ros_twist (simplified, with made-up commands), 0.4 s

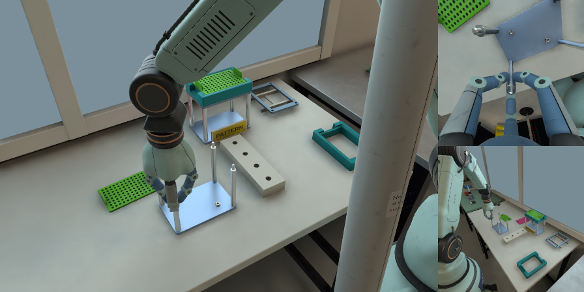R 207 404 101, 1 0 -100, -61 -79 -1, 6, tips 0 -11 146, 10 6 146, -9 5 146. Base. Camera -291 432 634, 75 -18 -64, -25 -97 -2

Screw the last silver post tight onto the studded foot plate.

twist: {linear: {x: 0.000, y: 0.000, z: 0.001}, angular: {x: 0.00, y: 0.00, z: -1.84}}
gripper: {position: 0.000}
thumb: {thumb_x: 0.000, thumb_y: 0.000, thumb_z: 0.000}
index: {index_x: 0.000, index_y: 0.000, index_z: 0.000}
middle: {middle_x: 0.000, middle_y: 0.000, middle_z: 0.000}
cmd_vel: {linear: {x: 0.000, y: 0.000}, angular: {z: 0.000}}
